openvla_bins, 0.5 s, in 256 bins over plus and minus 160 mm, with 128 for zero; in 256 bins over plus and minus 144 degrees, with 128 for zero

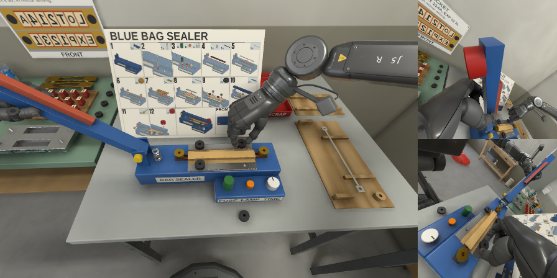R 86 6 464, -1 63 77, -96 20 -18, 9, tips 16 30 124, 15 64 126, 6 43 74, -10 40 65, -21 39 59. L -295 -63 311, 98 9 17, 4 77 -64, 16, tips 15 -25 124, 15 -66 126, 6 -45 62, -10 -43 55, -22 -41 51. Base. Head -4 40. Camera 446, 1 -64 -77

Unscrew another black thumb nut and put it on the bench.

128 128 128 129 92 84 0 128 131 127 128 126 127 128 128 125 128 128 126 128 128 125 128 128 128 128 128 128 3 128 128 128 128 128 128 128 128 128 128 128 128 128 128 128 128 128 128 128 128
